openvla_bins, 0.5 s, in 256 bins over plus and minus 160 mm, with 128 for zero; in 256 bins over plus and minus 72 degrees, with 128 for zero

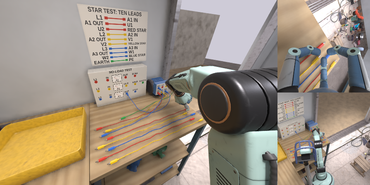R 335 87 649, 57 55 61, 70 6 -71, 19, tips 0 -17 133, 16 9 133, -15 9 133. Base. Head -24 30. Camera 1307, 0 -86 -51

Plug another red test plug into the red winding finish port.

152 142 149 128 131 130 39 128 126 128 128 128 128 128 128 128 128 128 128 128 128
